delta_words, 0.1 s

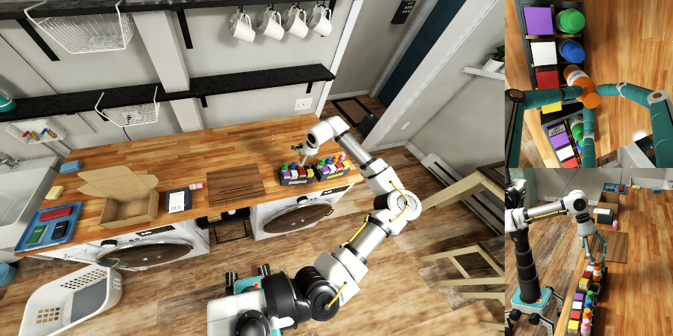R 284 734 616, 7 93 36, 41 -36 84, 19, tips 0 -15 198, 14 8 199, -14 8 199. Camera 1936, 0 80 59, 100 0 0

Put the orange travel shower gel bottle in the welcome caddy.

R down 33 tipaway 0 close 15t500511497i479491492m522491492
